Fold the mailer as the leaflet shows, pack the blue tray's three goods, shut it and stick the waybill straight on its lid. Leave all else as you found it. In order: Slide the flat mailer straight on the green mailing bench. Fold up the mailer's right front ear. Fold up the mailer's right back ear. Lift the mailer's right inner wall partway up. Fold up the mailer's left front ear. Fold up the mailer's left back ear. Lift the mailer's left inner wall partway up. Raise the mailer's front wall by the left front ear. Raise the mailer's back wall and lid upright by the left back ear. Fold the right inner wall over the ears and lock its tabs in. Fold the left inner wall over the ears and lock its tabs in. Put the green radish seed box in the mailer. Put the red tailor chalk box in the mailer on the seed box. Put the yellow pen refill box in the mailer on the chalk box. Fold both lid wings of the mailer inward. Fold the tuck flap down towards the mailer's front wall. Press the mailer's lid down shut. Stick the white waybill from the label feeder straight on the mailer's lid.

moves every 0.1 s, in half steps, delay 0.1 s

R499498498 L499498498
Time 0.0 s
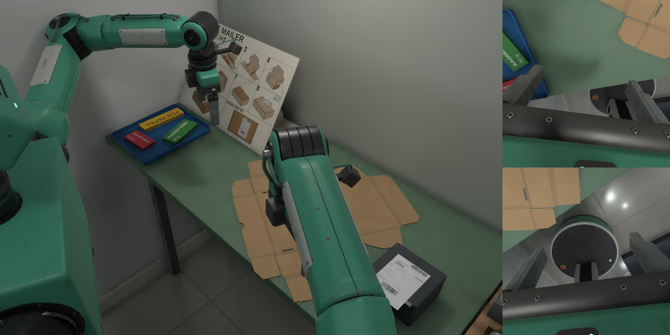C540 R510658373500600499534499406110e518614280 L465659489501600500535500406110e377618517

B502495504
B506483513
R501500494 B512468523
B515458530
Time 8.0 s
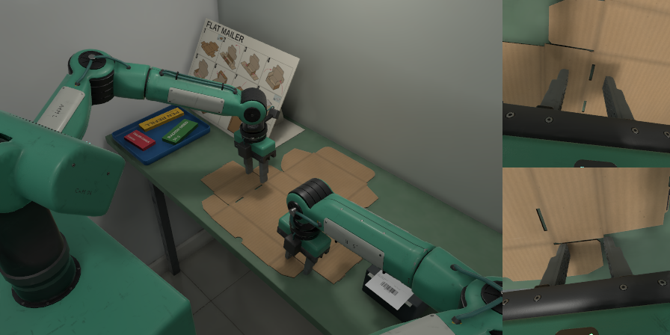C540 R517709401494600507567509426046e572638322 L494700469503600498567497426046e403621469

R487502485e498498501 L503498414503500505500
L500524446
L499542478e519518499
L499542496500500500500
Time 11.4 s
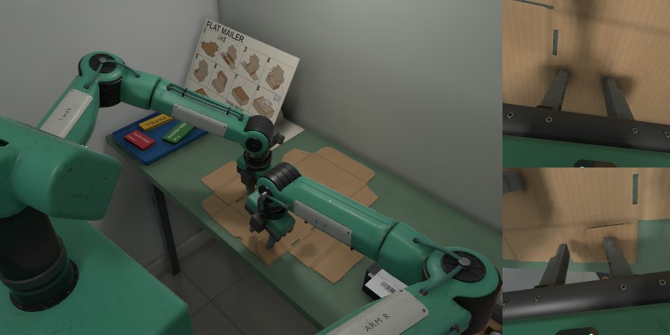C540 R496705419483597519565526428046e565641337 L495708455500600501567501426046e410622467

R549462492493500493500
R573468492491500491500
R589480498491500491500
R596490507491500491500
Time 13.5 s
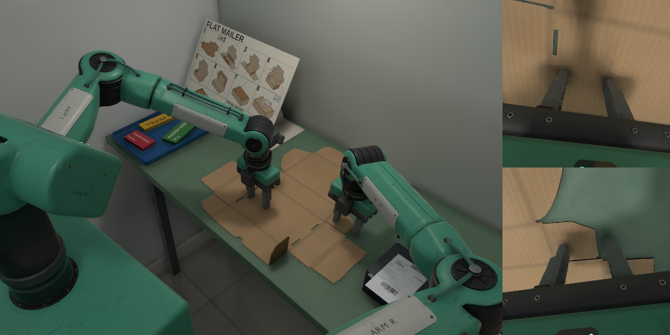C540 R548709429494600507567509426047e567640334 L495708455500600501567501426046e410622468

R491498511
R496492508
R495484506
R495480506
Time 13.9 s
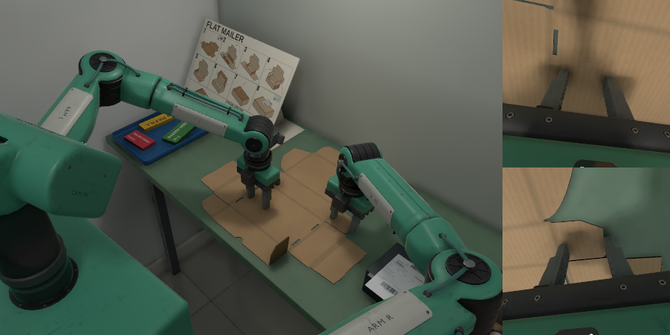C540 R547708430494600506567508426047e566640336 L495708455500600501567501426046e410622468

R495478503
R495472506
R491468511
R484466519
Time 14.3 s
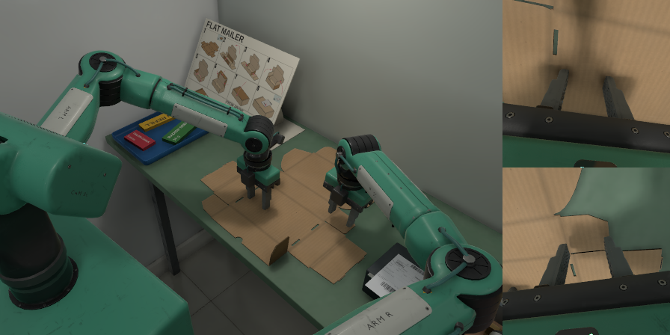C540 R545703432494600507567509426047e565638337 L495708455500600501567501426046e410622468

R477468526501500502500
R468478535502500503500
R461488542506500505500
R459502546511500509500
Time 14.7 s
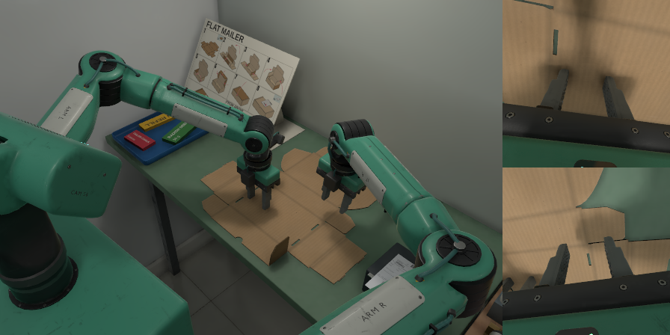C540 R541697437493599507567510426047e563635342 L495708455500600501567501426046e410622468

R461516545514500512500
R466528539514500512500
R475534530513500511500
R484534522
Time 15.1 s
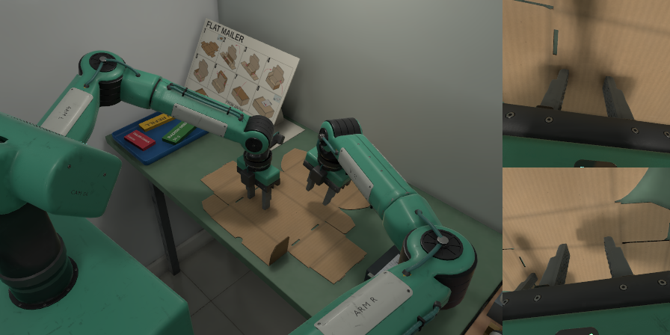C540 R532699447485598516565522428047e560640346 L495708455500600501567501426046e410622468

R489530513504500502500
R493518505
R500504500
R505484489497500500500
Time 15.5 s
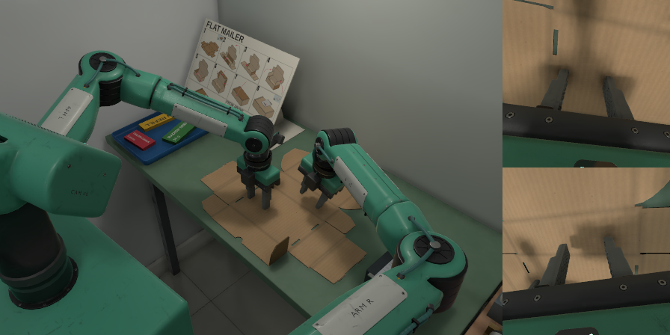C540 R529705450483597520565526428047e558644348 L495708455500600501567501426046e410622468

R507468475495500496500
R505462452493500493500e519464474
R502468430490500493500e525460460
R505478415490500493500e532470445
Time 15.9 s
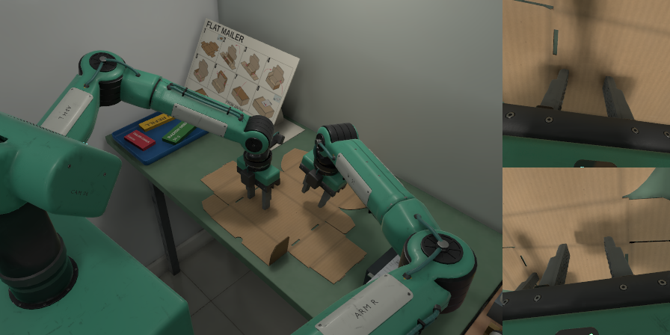C540 R530700444486598516565522428047e561640345 L495708455500600501567501426046e410621468

R512492407490500493500
R523502405491500494500
R531510409495500496500
R535516411495500496500
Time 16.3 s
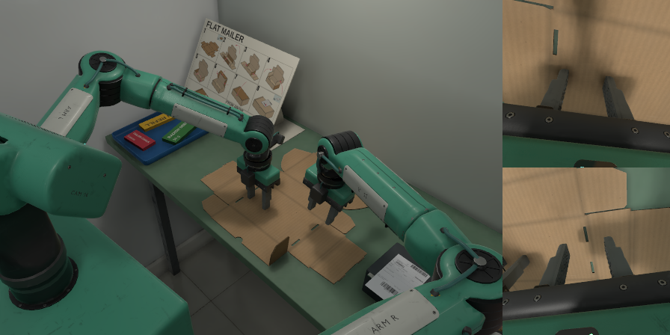C540 R533697425491599510566514427047e568635332 L495708455500600501567501426046e410622468

R536518413
R535520418496500498500
R532524428496500498500
R519532454
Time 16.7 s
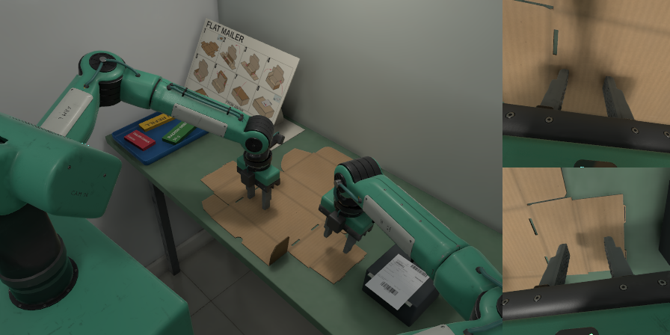C540 R541701407494599508567510426047e574636314 L495708455500600501567501426046e410622468

R509540481
R502536496
R501524502e501506504
R498510501e498496504
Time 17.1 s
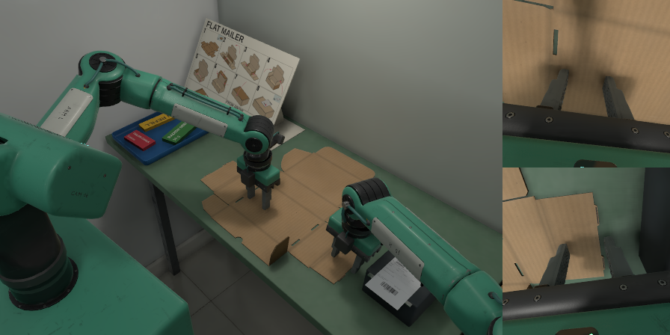C540 R543708401494600507567509426047e576639309 L495708455500600501567501426046e410622468

Re499500506
hold
hold
R498486501
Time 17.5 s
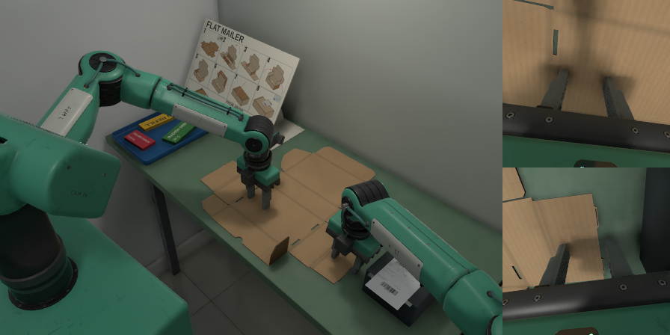C540 R543709401495600507567509426047e575639309 L495708455500600501567501426046e410622468

R500468507
R506462535
R511470563
R515484583
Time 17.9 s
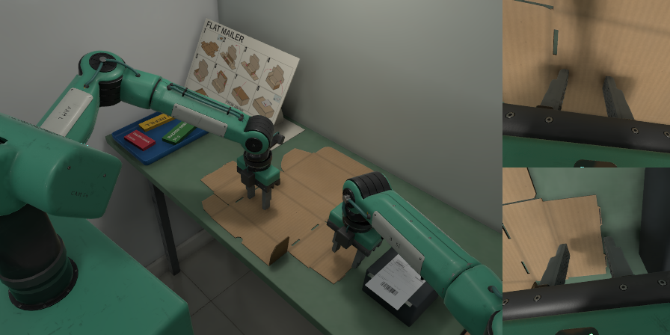C540 R544704404494600507567509426047e575637311 L495708455500600501567501426046e410622468

R518494590
R518502590
R515510580
R510524552
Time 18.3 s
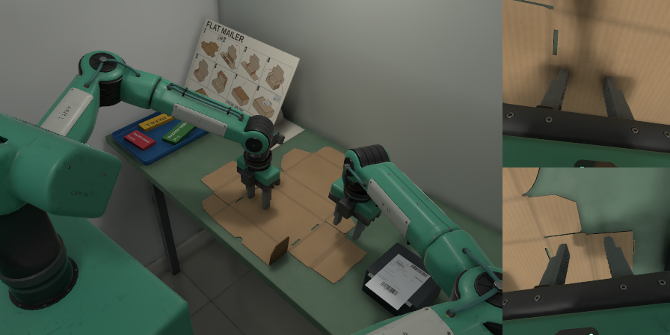C540 R547702422494600506567509426047e570637327 L495708455500600501567501426046e410622468

R505534521e491512521
R502534503
R500524500
hold
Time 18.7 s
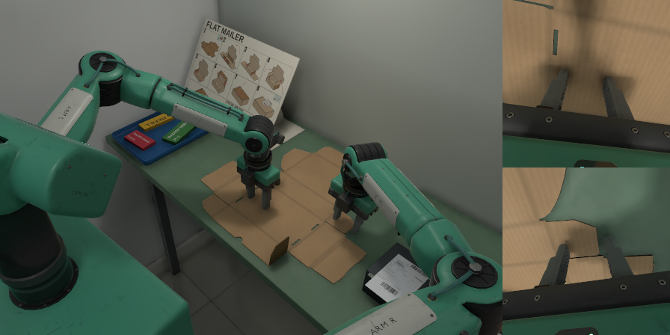C540 R548708429494600507567509426047e567640334 L495708455500600501567501426046e410622468

R502504499
hold
hold
R498504504
R494502509
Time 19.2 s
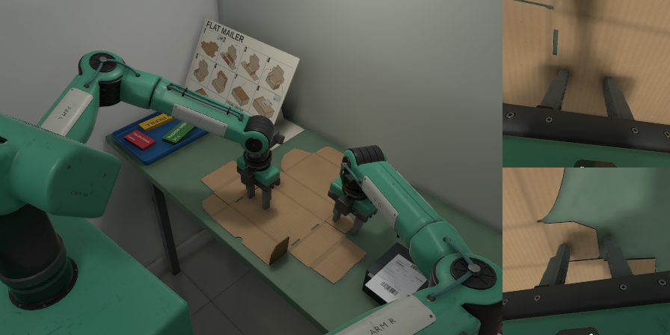C540 R548709429494600507567509426047e567640334 L495708455500600501567501426046e410622468

R491502511
R491502511
R493494507
R496486505
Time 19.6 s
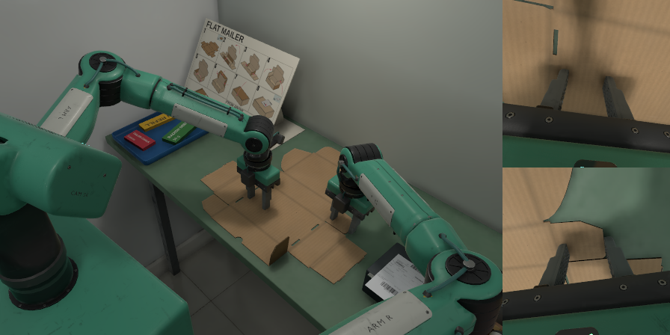C540 R547709430494600506567508426047e566640336 L495708455500600501567501426046e410622468

R495478506
R491474509
R488472511
R484468516
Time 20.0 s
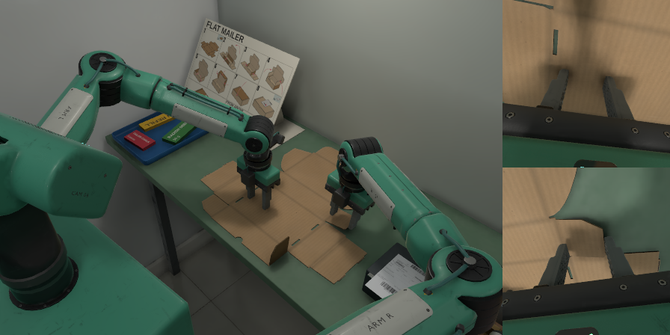C540 R547705431494600506567508426048e566638336 L495708455500600501567501426046e410622468

R477466524
R471468531
R461478542505500504500
R453492551507500507500
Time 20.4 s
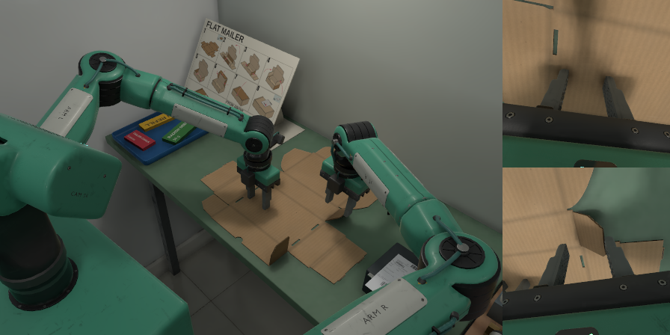C540 R543697435495600506567508426048e564635340 L495708455500600501567501426046e410622468

R451516555514500512500
R452538554516500516500
R463558541516500516500
R475570527512500513500
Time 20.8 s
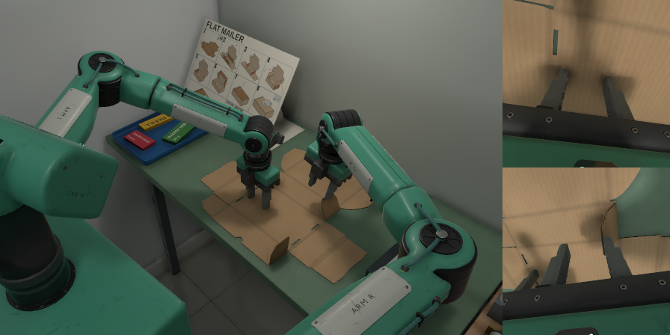C540 R532695447488598515566519427044e559636347 L495708455501600501567501426046e410622468

R486556518511500509500
R489526513
R495514506
R498502501
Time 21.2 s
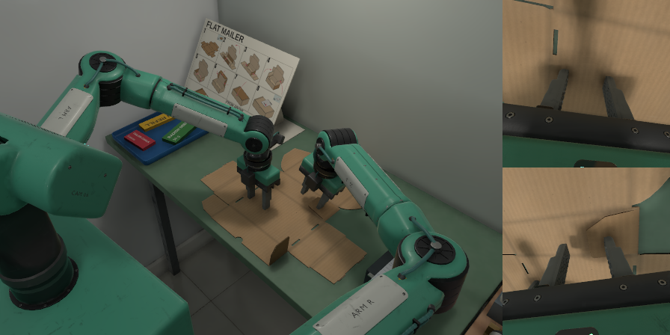C540 R530706449483597519564526428047e559644348 L495708455500600501567501426046e410622468

R503484490497500500500
R505470477495500496500
R503464453493500493500
R502468430490500493500
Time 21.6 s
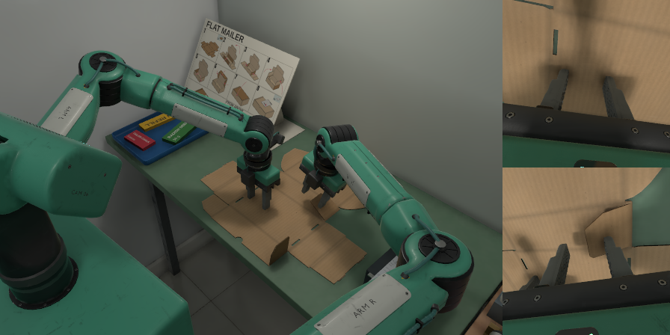C540 R530702446485597517565523427047e559642347 L495708455500600501567501426046e410622468

R507478414490500493500e532470448
R512492407490500493500e533474439
R521502406492500496500
R530510407493500497500
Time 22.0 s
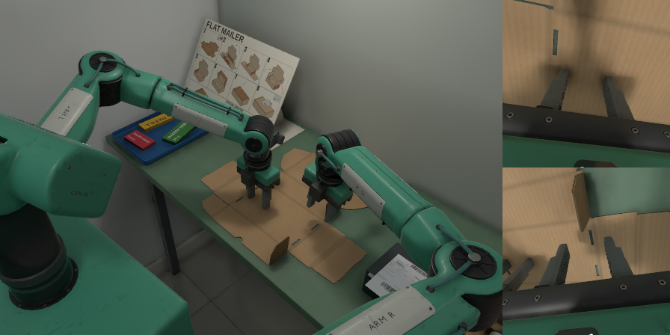C540 R532698428491599511566514426047e566635336 L495708455500600501567501426046e410622468

R536516410495500496500
R538518412495500496500
R535520418
R530524429497500500500
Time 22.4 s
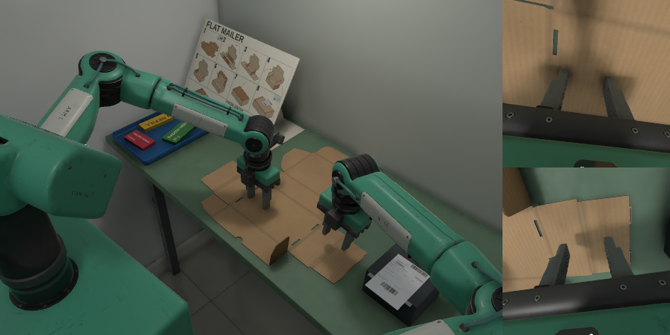C540 R540701409494599508566510426047e573635319 L495708455500600501567501426046e410622468

R520534456
R507540483497500500500
R500536497
R501522502
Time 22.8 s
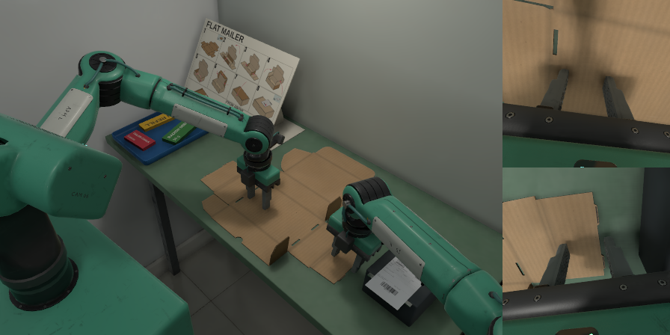C540 R543708401494600507566509426047e576639309 L495708455500600501567501426046e409622468

R498510501
hold
hold
R498506504
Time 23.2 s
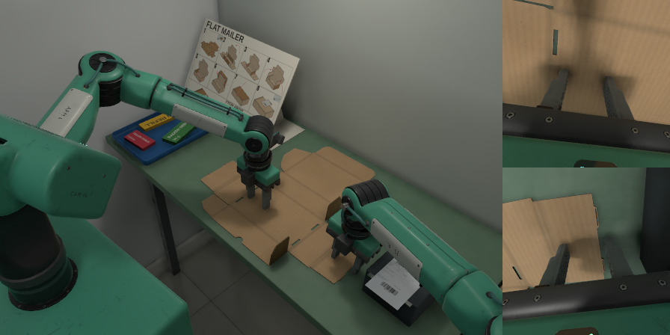C540 R544709401494600506566508426047e575639309 L495708455500600501567501426046e410622468

R493502507e500498507
R491502511e497496510
R491500511
R494494509
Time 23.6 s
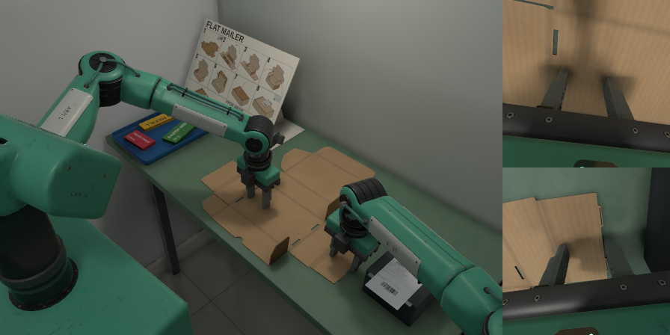C540 R542709402494600506566508426047e575639311 L495708455500600501567501426046e410622468

R495486506
R493478507
R493474510
R489472513
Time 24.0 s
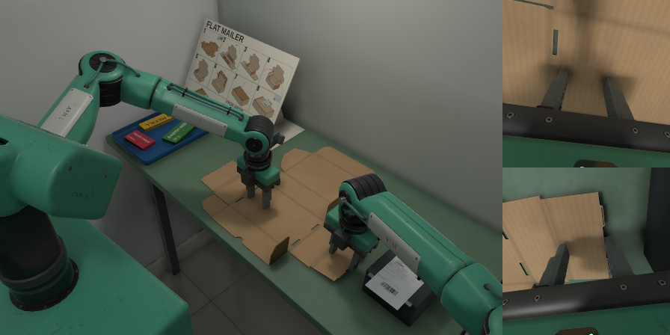C540 R542706402494600506566508426048e575638311 L495708455500600501567501426046e410622468

R486472515
R482472520
R479472525
R475478527503498500496
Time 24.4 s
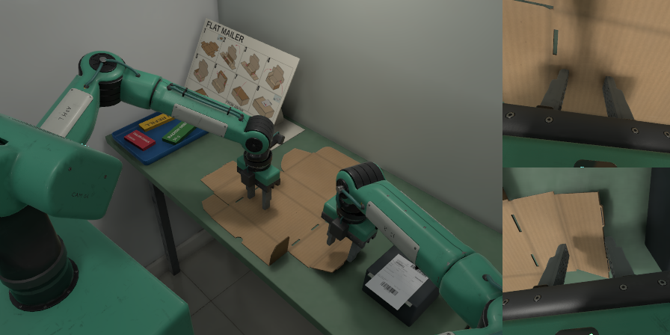C540 R540700404495600505566507426048e574635313 L495708455500600501567501426046e410622468

R480486524
R498502504
R518516480
R528528470
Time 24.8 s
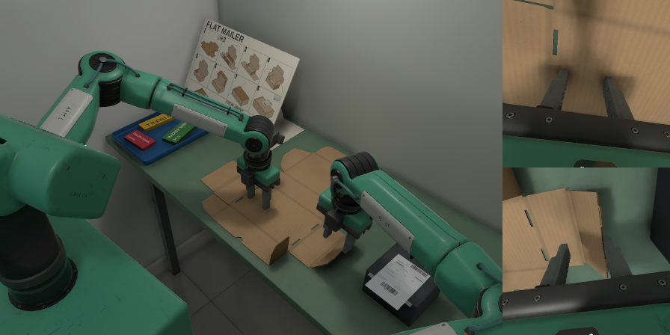C540 R539697405495600505567507426045e574633316 L495708455500600501567501426046e410622468

R526536471502500503500
R514542485506500505500
R503542498509500509500e505524479
R490526510510500510500
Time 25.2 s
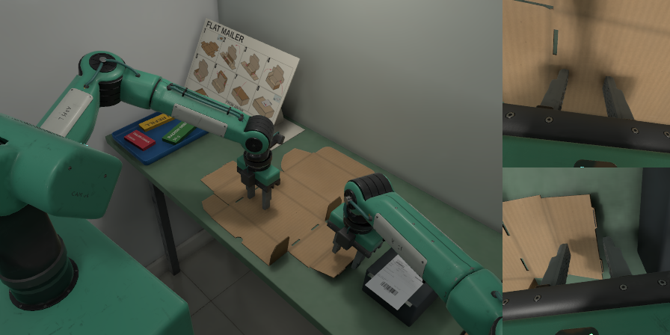C540 R543705401492599509567512426044e576638308 L495708455500600501567501426046e410622468

R484504519511500509500
R481484521517500513500
R480472524521500519500
R473472531524500523500
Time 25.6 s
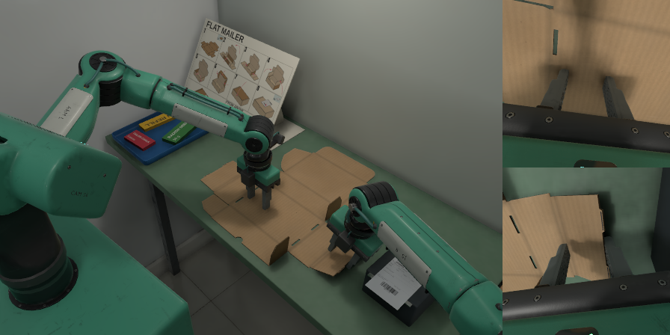C540 R541705403484597519565525428046e576641305 L495708455500600501567501426046e410622468

R467476536521500519500
R467474536514500512500
R465466537
R465454537
